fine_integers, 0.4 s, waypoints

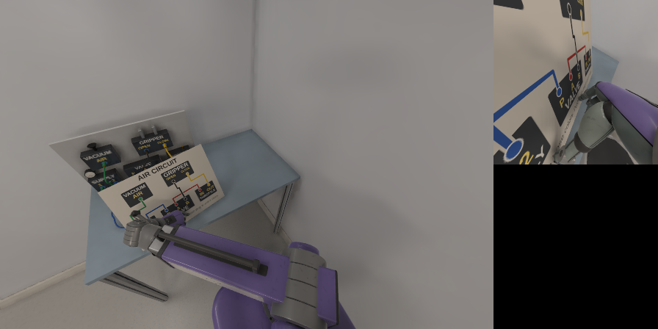R 473 307 38, 25 9 -96, 36 -93 0, 66, tips 14 -11 122, 15 103 119, 6 37 86, -9 32 79, -18 33 71. Base. Camera 30 143 775, 65 -26 -72, -37 -93 0
47299,30671,3789,-30149,-5568,-4122,6569,1392,-1090,12190,1533,10305,11862,628,3653,8645,-860,3157,7870,-1824,3253,7070,0,0,0

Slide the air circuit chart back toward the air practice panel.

50819,30029,3812,-30147,-5567,-4157,6428,1594,-885,12171,1501,10278,11817,626,3659,8644,-863,3126,7791,-1796,3272,7109,1,6,1
